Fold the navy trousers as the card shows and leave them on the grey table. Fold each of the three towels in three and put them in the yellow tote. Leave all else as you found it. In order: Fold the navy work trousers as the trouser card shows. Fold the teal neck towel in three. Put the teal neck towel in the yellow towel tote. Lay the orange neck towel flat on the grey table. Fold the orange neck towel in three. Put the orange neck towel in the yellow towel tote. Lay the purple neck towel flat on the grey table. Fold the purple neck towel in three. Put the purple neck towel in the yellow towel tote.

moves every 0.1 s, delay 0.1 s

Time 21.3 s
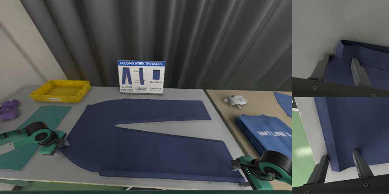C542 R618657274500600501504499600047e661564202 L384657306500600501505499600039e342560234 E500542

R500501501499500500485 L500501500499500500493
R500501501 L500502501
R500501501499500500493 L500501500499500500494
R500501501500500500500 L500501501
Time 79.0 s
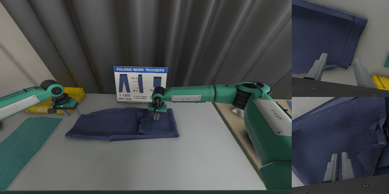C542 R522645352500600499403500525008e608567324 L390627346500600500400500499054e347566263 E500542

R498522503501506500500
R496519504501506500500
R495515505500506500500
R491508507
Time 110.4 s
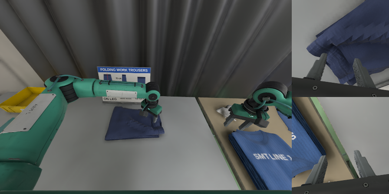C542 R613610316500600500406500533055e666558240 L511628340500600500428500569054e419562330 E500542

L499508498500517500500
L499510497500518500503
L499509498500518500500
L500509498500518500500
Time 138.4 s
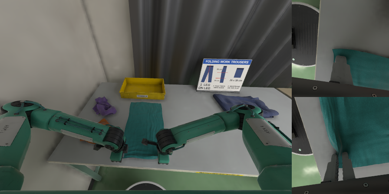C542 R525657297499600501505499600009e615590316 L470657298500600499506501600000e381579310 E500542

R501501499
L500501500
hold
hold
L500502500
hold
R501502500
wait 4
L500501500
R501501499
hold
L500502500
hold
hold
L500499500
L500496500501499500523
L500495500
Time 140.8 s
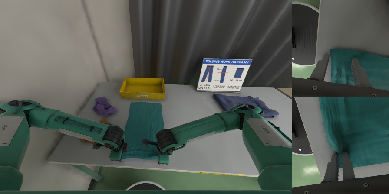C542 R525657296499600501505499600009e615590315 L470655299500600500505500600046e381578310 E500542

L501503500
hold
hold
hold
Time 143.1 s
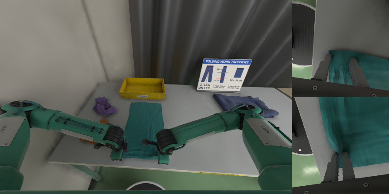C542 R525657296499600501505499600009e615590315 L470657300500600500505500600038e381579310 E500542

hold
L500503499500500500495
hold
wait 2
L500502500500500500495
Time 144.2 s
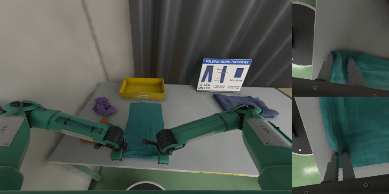C542 R525657297499600501505499600009e615590315 L470657300500600500505500600026e381579310 E500542

hold
L500502500
L500502500500500500495
L500503499
L500503499
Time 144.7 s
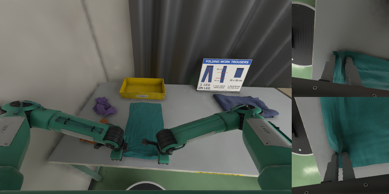C542 R525657297499600501505499600009e615590315 L470657300500600500506500600021e381579310 E500542

hold
L500503499500500500496
hold
hold
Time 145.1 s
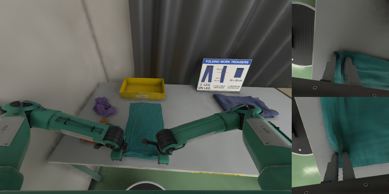C542 R525657297499600501505499600009e615590315 L470657300500600500506500600018e381579310 E500542

hold
L500502499500500500494
hold
L500503500
hold
L500503500500499500496
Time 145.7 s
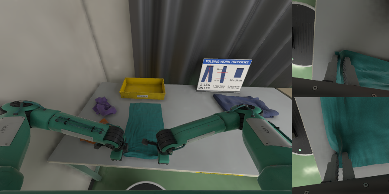C542 R525657297499600501505499600009e615590315 L470657300500600500506500600013e381579310 E500542

hold
hold
L500502499
L500502499500500500497
L500503499
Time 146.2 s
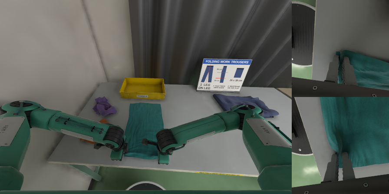C542 R525657296499600501505499600009e615590315 L470657300500600500505500600003e381579310 E500542

L500503499500500500504
hold
L500503499500500500495
hold
L500502499
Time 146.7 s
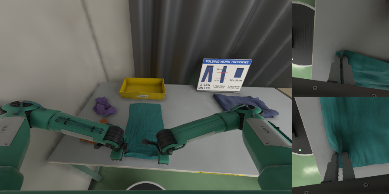C542 R525657296499600501505499600009e615590315 L470657300500600500505500600002e381579310 E500542

hold
L500503499
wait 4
L500502499
hold
hold
R500500500 L500501499
R500498501 L500499500
R501496503 L500497501
R501493503 L500494502
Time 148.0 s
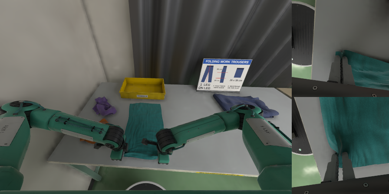C542 R525656297499600501505499600009e615589315 L470657300500600500505500600002e381578309 E500542

R501491504500500499500 L501491503
R501490505499500499500 L501489505
R501488508 L501488506498500501500
R501487509498500500500 L501487508
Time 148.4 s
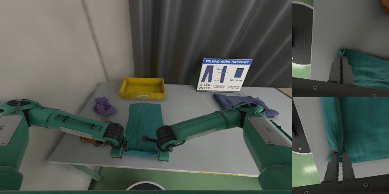C542 R525652299500600500506500600008e615586316 L470653302500600500505500600002e381576310 E500542

R501485511497500500500 L501485510497500500500
R501484513496500500500 L500484511496501500500
R500483514496500500500 L501483513496500500500
R501483516496500500500 L501483514497500501500
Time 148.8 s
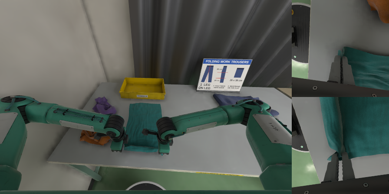C542 R526646305500600495505505600008e617581317 L470646307500600494506506600002e380571311 E500542

R501483517496500500500 L501483516497500501500
R501483517496500500495 L501483516496500500500
R501484517497500501500 L501484516496500500500
R501486517497500500500 L501486516496500500500e502489503
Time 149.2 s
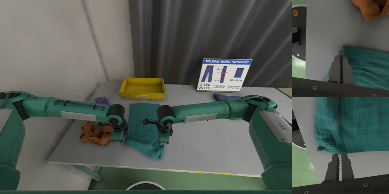C542 R526639312500599489505511599000e618576317 L471639314499599489505511599002e381566311 E500542

R501491510498500500500 L501492510
R500497503 L501497503
hold
hold
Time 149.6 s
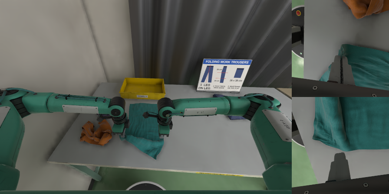C542 R526636316499599486505514599000e618575317 L471637317499599486505514599002e381565312 E500542

R500499499
hold
R500500499500500500507
R499500496
R497501493501499500512
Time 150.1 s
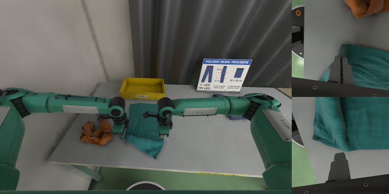C542 R526636316499599486505514599004e618576317 L471637317499599486505514599002e381565312 E500542

R495503488503498500500 L500499499
R493505484503498500510
R491507482504497500500
R491509482504497500510
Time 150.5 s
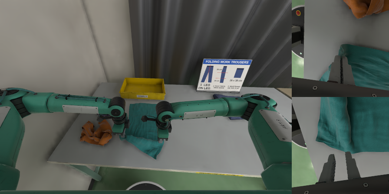C542 R524638311500599490503510599022e615578319 L471637317499599486505514599002e381565312 E500542

R491511483504496500500
R492512485504496500510
R493512487504497501500
R494513490504497501500
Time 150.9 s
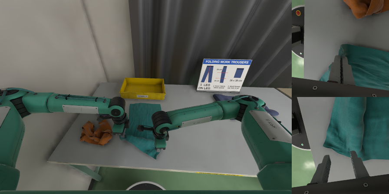C542 R520643304500600496497504600042e610582320 L471637317499599486505514599002e381565312 E500542

R495515491503497500500
R496516493
R496517495501500500500
R497517495501500500503
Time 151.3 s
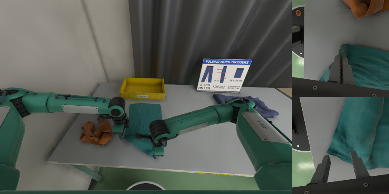C542 R517651301500600500494500600042e607587320 L471637317499599486505514599002e381565312 E500542

R499513496
R499508498
R500504499
hold
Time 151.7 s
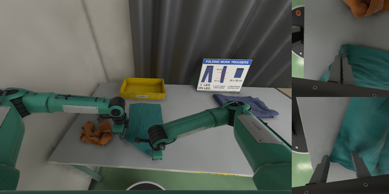C542 R517655300500600500494500600045e606589320 L471637317499599486505514599002e381565312 E500542

hold
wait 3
R500500499
R500502499
R500503499
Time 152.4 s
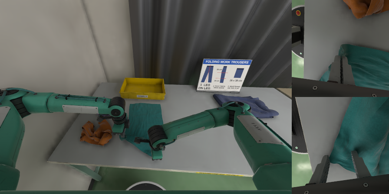C542 R517656300500600500494500600045e606590320 L471637317499599486505514599002e381565312 E500542

R500502499
R500502499
R500502499500500500497
R501502499500500500509
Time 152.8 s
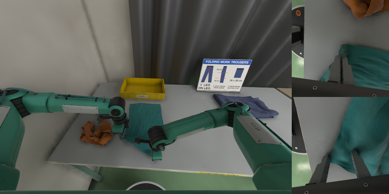C542 R517657300500600500494500600042e606590320 L471637317499599486505514599002e381565312 E500542

R501502499
hold
hold
R501503499
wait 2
R501502499500500500496
hold
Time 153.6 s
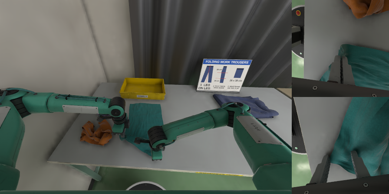C542 R517657300500600500494500600040e606590320 L471637318499599486505514599002e381565312 E500542

hold
hold
R501503499500500500495
hold
R501502499
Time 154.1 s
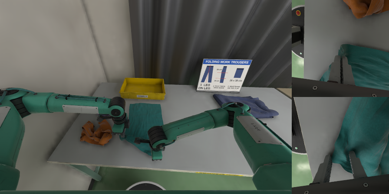C542 R517657300500600500494500600036e606590320 L471637318499599486505514599002e381565312 E500542

hold
R500502499500500500495
hold
hold
hold
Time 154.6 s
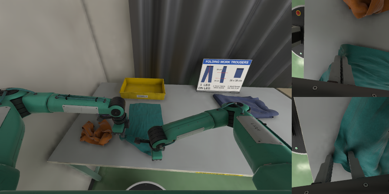C542 R517657300500600500494500600031e606590320 L471637318499599486505514599002e381565312 E500542

R501503499500500500495
hold
R501502499
hold
R501502499500500500495
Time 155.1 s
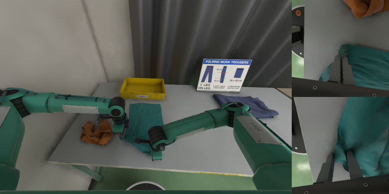C542 R517657300500600500494500600027e606590320 L471637318499599486505514599002e381565312 E500542

hold
hold
hold
R501503499500500500495
hold
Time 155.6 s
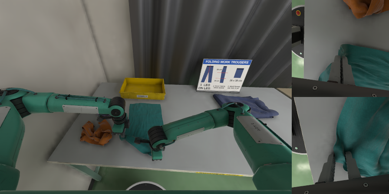C542 R517657300500600500494500600018e606590319 L471637318499599486505514599002e381565312 E500542

hold
R501502499
R501502499500500500495
hold
hold
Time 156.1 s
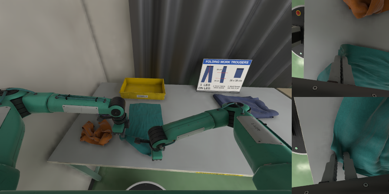C542 R517657300500600500494500600014e606590319 L471637318499599486505514599002e381565312 E500542

hold
R501503499500500500496
hold
R501502499500500500497
hold
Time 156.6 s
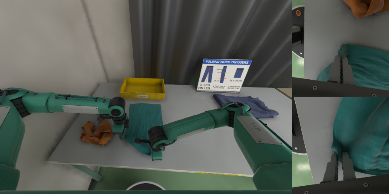C542 R517657300500600500494500600005e606590319 L471637318499599486505514599002e381565312 E500542

hold
hold
R500503499500501500495
hold
hold
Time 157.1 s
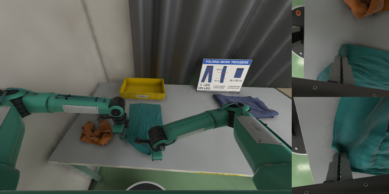C542 R517657300500600500494500600003e606591319 L471637318499599486505514599002e381565312 E500542

R501502499
hold
hold
hold
R500503499
hold
hold
R501502499
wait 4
R501501499
R501499499 L500499500
R502498500
R502496500500501499500 L500499500499500500500
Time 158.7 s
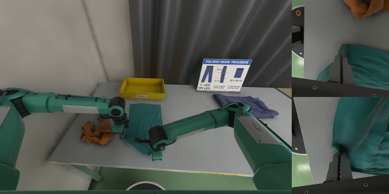C542 R517657300499600500494500600003e607590319 L471637318499599486505514599002e381565312 E500542

R502495500 L500499500
R502493501 L500499501
R503492502499501500500 L501498501
R504491502499502500500 L501498502499500500500
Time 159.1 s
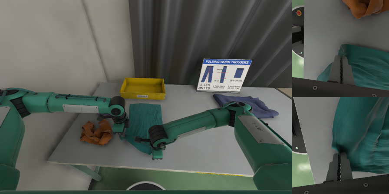C542 R518654301500600500496500600003e608589319 L471637318499599485505515599002e382565312 E500542

R504490503499502500500 L500498502
R504488505498501500500 L500498502499500500500
R504487507497501500500 L500497503499500500500
R505485510496502500500 L501497503
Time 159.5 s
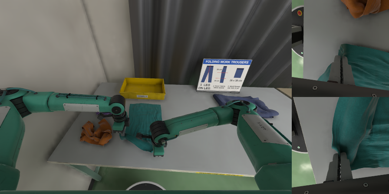C542 R519650303500600497498503600003e610585319 L471636320500599484505516599002e382565312 E500542

R506484512496502500500 L501497503499500501500
R506484513496501500500 L500496503498500501500
R506484514496501500500 L500496503
R505484516496502500500 L500496503499500500500
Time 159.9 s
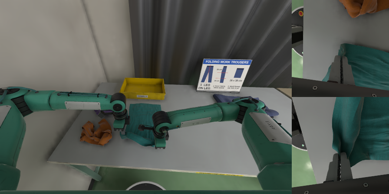C542 R522643309500600491500509600003e614581318 L471635321499598482505518598002e382564313 E500542

R505485517497502499500 L501496504499500500500
R506486518497501499500 L501496505499500500500
R505487518496501500500 L501496505499500500500
R505488518496502500500 L500496505498500500500
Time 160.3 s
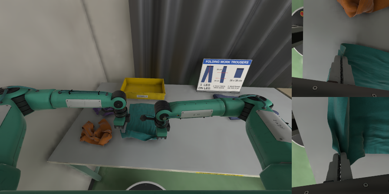C542 R524637316500599486502514599003e616577318 L471634324499598480505520598002e383564313 E500542

R504490518496502500500 L500497505
R503493517496501500500 L500498506499500500500
R503496516496501500500 L501499507498500500500
R502499516495501500500 L501500508496500500500
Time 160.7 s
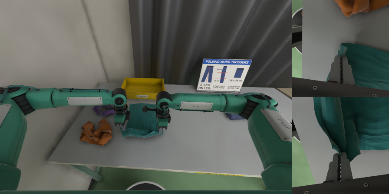C542 R526633325499598479504521598003e616575318 L471633327499597477505523597002e384564314 E500542

R502502516494501500500 L501501510495500500500
R502504516493500500500 L501503513494500501500
R501505517493500500500 L501505515494500501500
R501507517493500500500 L501507516494500501500
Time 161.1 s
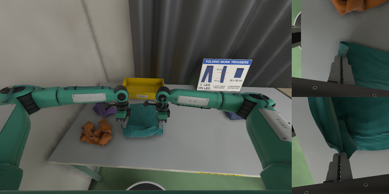C542 R526635332499595470505530595003e614577319 L472634332498595470505530595002e388566316 E500542

R501508517494500500500 L500508517494500500500e514505508
R501509516494500501500 L501509517493500500500
R501509515493500500500 L501509517493500500500
R501510514493500500500 L501509516494500501500
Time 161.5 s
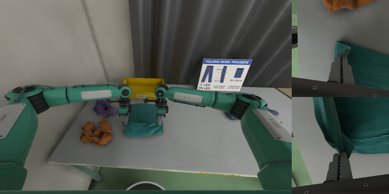C542 R527639339498592461505539592003e610580321 L472638339498592460505540592002e393568319 E500542

R501509513494500500500 L501509514494500501500
R501510511494500500500 L501510512494500501500
R501510510494500500500 L501511511495500500500
R501511510494500500500 L500511510495500500500
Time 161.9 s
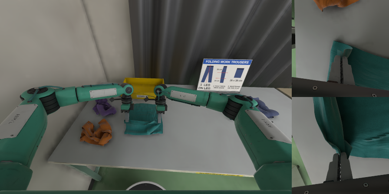C542 R527643345498588452504548587003e604583322 L472642346497588452504548587002e399572322 E500542

R501512510495500500500 L500511510495500500500
R501512509495500500500 L501512509495500501500
R501511507496500501500 L501512508495500501500
R501511506496500500500 L501511507496500500500
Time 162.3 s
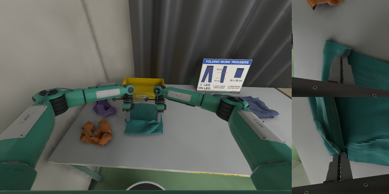C542 R527648350498583445504555583003e599586323 L473648350497583445504555583002e406577324 E500542

R501510505496500500500 L500510505497500500500
R500508503497500500500 L500508504497500500500
R500507502498500500500 L500507503497501500500
R501506502498500500500 L500505502e510501503
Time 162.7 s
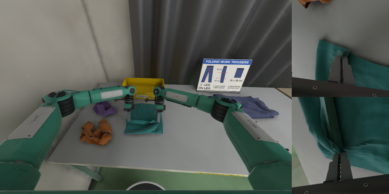C542 R527653352497580440504560580003e596588324 L473652353497580441504560580002e410580325 E500542

R501504501498500500500 L500504501499500501500e509501503
R500503501 L500503501
R500504500 L500503500499500500500
R500503499500500500500 L500501501499500500500
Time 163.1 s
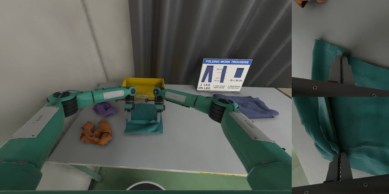C542 R528654353498579438504562579003e594589324 L473654354497579439504561579002e412580325 E500542

hold
L500499499
hold
hold
